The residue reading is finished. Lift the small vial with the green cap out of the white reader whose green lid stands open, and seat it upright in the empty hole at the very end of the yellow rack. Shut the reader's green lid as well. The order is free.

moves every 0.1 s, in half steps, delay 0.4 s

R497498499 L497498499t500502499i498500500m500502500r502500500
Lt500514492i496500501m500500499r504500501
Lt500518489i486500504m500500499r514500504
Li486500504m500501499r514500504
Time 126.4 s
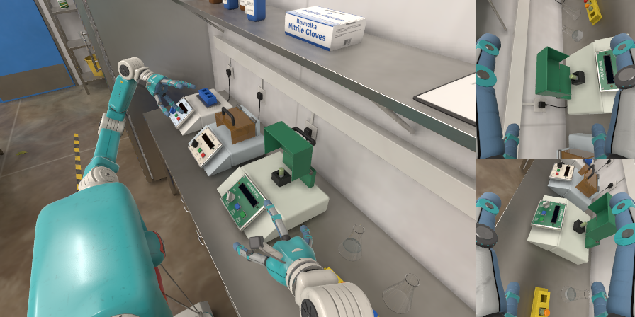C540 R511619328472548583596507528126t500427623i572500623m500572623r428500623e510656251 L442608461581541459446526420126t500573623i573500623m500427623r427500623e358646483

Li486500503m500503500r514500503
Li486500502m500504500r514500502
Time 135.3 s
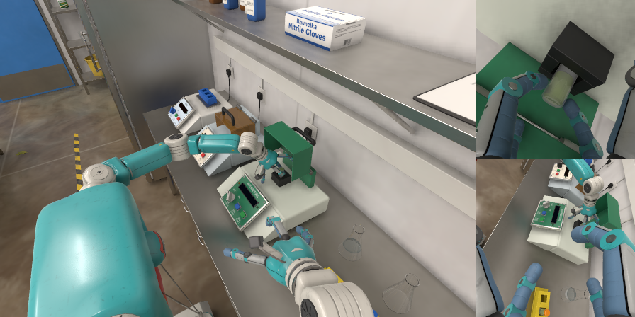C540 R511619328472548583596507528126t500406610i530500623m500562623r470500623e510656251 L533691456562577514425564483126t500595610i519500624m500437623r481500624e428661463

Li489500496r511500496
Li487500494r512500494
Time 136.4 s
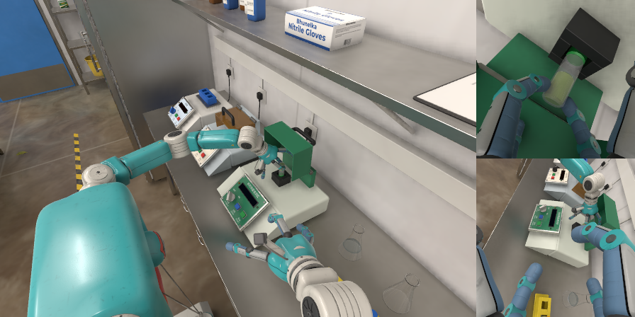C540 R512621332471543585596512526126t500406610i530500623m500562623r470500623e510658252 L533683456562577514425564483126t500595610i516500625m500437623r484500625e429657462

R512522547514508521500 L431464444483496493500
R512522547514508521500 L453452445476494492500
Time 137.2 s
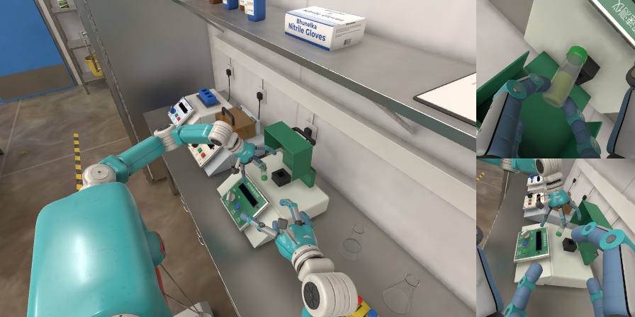C540 R518630350473520594592534519126t500406610i530500623m500562623r470500623e510674259 L512669439567574504430565470126t500595610i516500625m500437623r484500625e418655472

R512518547514510521500 L504442463468492488500
R510516545513510519500 L504442463468492488500
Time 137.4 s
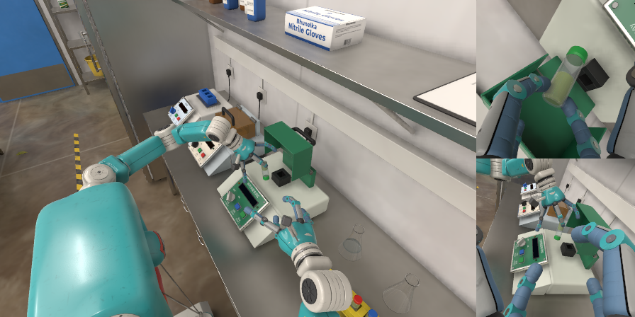C540 R520633357476511596589542517126t500406610i530500623m500562623r470500623e509679262 L513661433571570495435563457126t500595610i516500625m500437623r484500625e419655471

R508514546514510521500 L506444462466492487500e518512485
R506510547513508519500 L506444462466492487500
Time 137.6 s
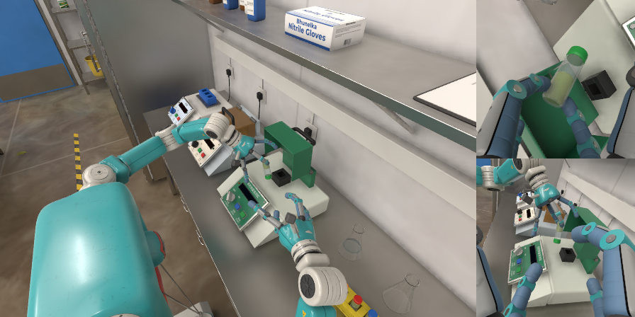C540 R522636362478505598586548517126t500406610i530500623m500562623r470500623e508683265 L513655429575566488440559447126t500595610i516500625m500437623r484500625e420655470

R504504545510508517500 L504444463468492488500
R500498540510508516500 L504444463470494487500
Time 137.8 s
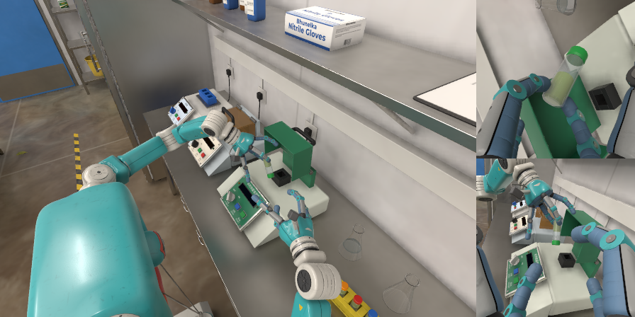C540 R523638367482498598582554516126t500406610i530500623m500562623r470500623e507686268 L514648425578561483444555438126t500595610i516500625m500437623r484500625e421654469

R497496533509506514500 L502450465473494489500
R498496524508504512500 L501462472478494491500
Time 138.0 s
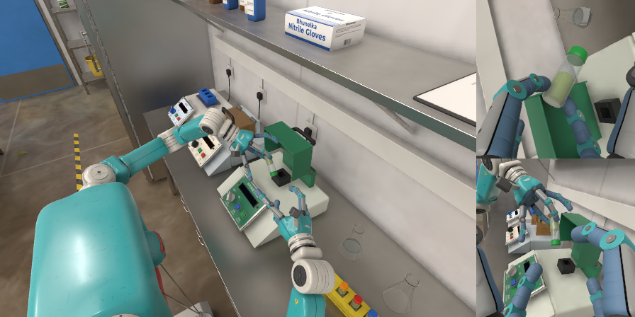C540 R524639371485494599580558516126t500406610i530500623m500562623r470500623e506690271 L515644421580556479447551432126t500595610i516500625m500437623r484500625e423655468

R498494518505504509500 L500472483485496495500
R498496511 L500484489492498496500
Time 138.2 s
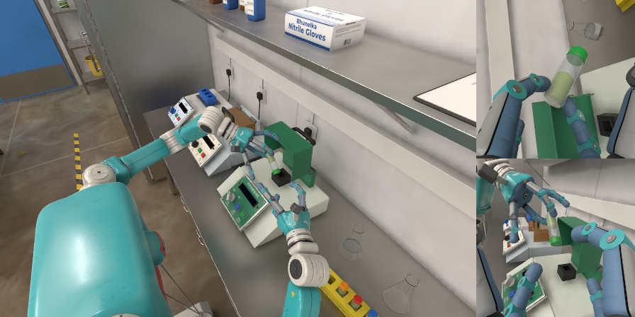C540 R525640378489488599575564516126t500406610i530500623m500562623r470500623e506692274 L515636416584548474452542423126t500595610i516500625m500437623r484500625e425656466

R495496504501500502500
hold
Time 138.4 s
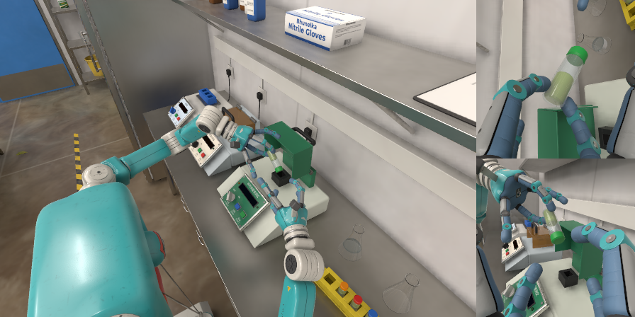C540 R525640381492484598572567517126t500406610i530500623m500562623r470500623e505693277 L516632413586542472456536418126t500595610i516500625m500437623r484500625e427656465

R497496499 L498498501500500500500
hold
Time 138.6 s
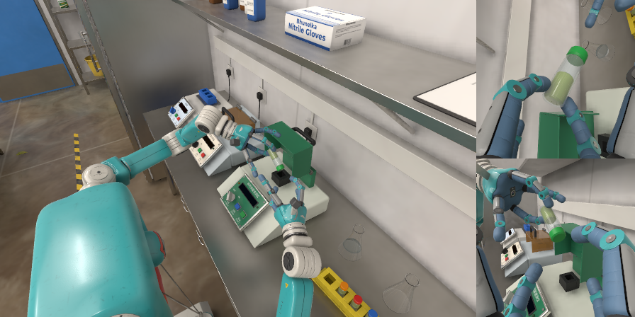C540 R525640383494483598571569517126t500406610i530500623m500562623r470500623e505694279 L516629411587539471457533416126t500595610i516500625m500437623r484500625e428656464

R499496504
R498498513 L497496499
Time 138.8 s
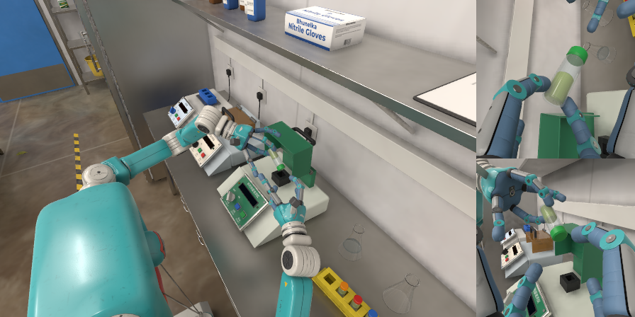C540 R525640383494482598570569517126t500406610i530500623m500562623r470500623e505694279 L516629411588538471458533415126t500595610i516500625m500437623r484500625e428656463

R500498530
R500498547502500499500
R500498553
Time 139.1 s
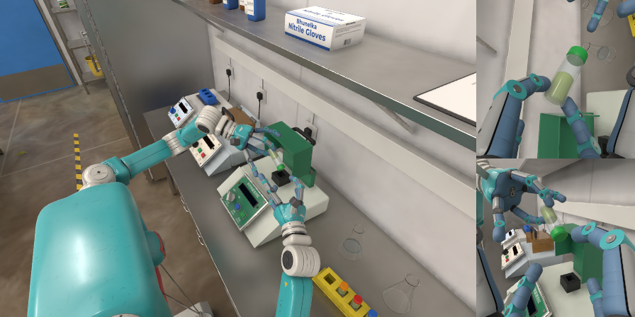C540 R525640383494482598570569517126t500406610i530500623m500562623r470500623e505694279 L516629411588538471458532415126t500595610i516500625m500437623r484500625e428656463

R499498551
R498496541
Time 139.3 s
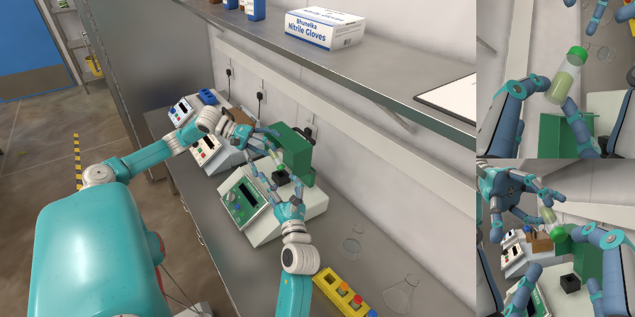C540 R525640385494482598570569517126t500406610i530500623m500562623r470500623e505693280 L516629411588538471458532415126t500595610i516500625m500437623r484500625e428656464

R497494529
R497494516
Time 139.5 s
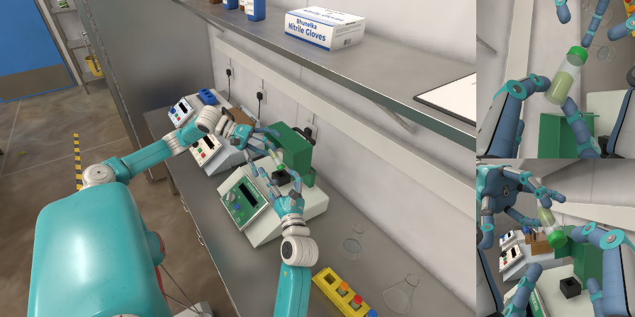C540 R525640391494482598570569518126t500406610i530500623m500562623r470500623e506693285 L516629411588538471458532415126t500595610i516500625m500437623r484500625e428656464

hold
hold
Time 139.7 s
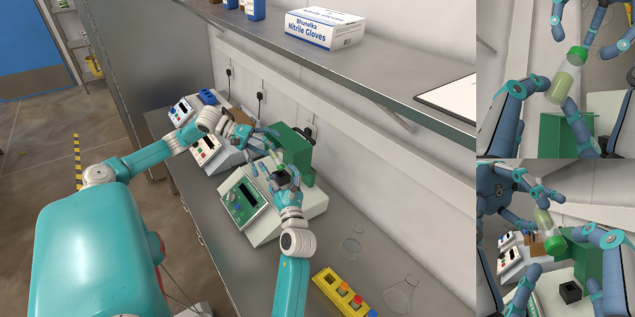C540 R525640396494482598570569518126t500406610i530500623m500562623r470500623e506692289 L516629411588538471458532415126t500595610i516500625m500437623r484500625e428656464

hold
hold
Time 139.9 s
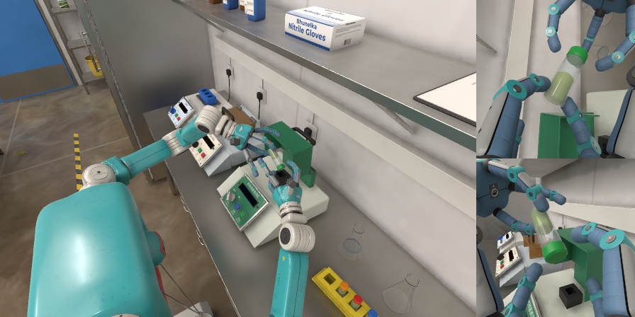C540 R525640399494482598570569518126t500406610i530500623m500562623r470500623e506691292 L516629411588538471458532415126t500595610i516500625m500437623r484500625e428656463

Ri492500500r508500500
Ri494500501r506500501
Ri494500501r506500501
Ri494500501r506500501
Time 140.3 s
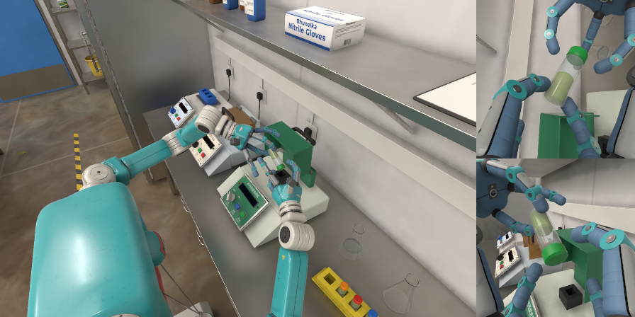C540 R525639400494482598570569517126t500406610i530500623m500562623r470500623e506690293 L516629411588538471458532415126t500595610i516500625m500437623r484500625e428656463

Ri493500500r507500500
Ri493500500r507500500
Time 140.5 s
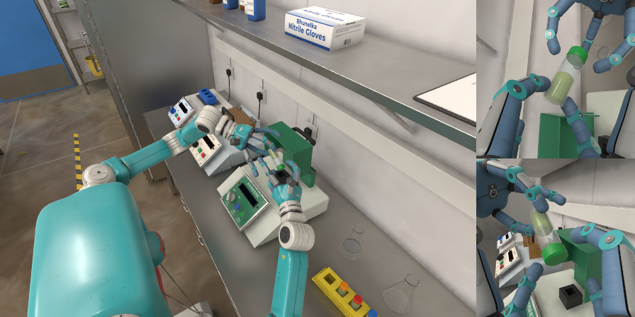C540 R525639400494482598570569517126t500406610i527500623m500562623r473500623e506690293 L516629411588538471458532415126t500595610i516500625m500437623r484500625e428656463

Ri492500499r508500499
hold
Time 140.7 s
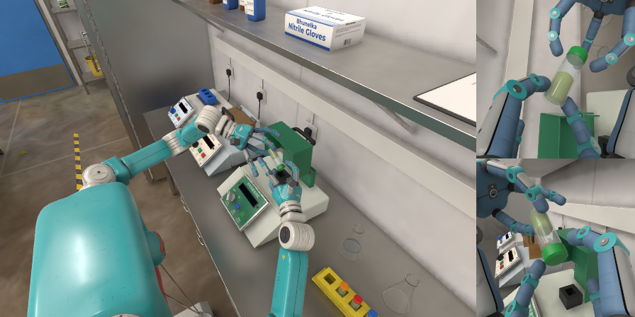C540 R525639400494482598570569517126t500406610i524500624m500562623r476500624e506690293 L516629411588538471458532415126t500595610i516500625m500437623r484500625e428656463

Ri493500498r507500498
Rt500499499i490500496r511500496
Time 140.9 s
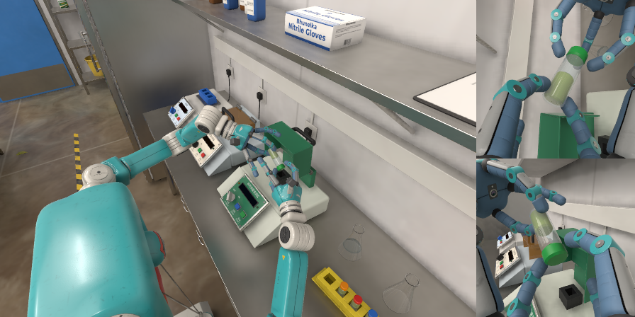C540 R525639400494482598570569517126t500406610i520500624m500562623r480500624e506690293 L516629411588538471458532415126t500595610i516500625m500437623r484500625e428656463

Ri488500495r512500495
Ri487500494r513500494
Li507500500m500499501r493500500
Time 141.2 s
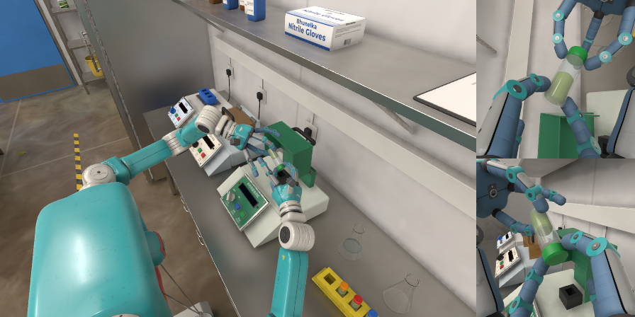C540 R525639400494482598570569517126t500406610i517500625m500562623r483500625e506690293 L516629411588538471458532415126t500595610i516500625m500437623r484500625e428656463

Li506500500m500491498r494500500
Li506500499r494500499
Li506500499m500490497r494500499
Li506500499m500493497r494500499
